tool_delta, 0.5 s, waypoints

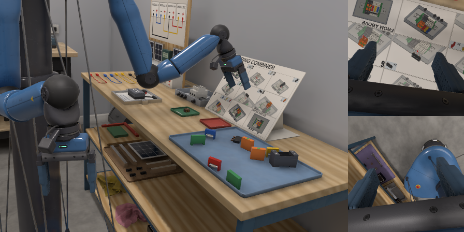R -210 418 674, 9 99 -8, -99 8 -11, 94. L 291 294 1333, 47 88 7, -42 16 89, 91. Base. Camera 472, 2 32 95, 100 -8 0

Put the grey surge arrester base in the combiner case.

R500500500 L535362520514535431500 B500500500
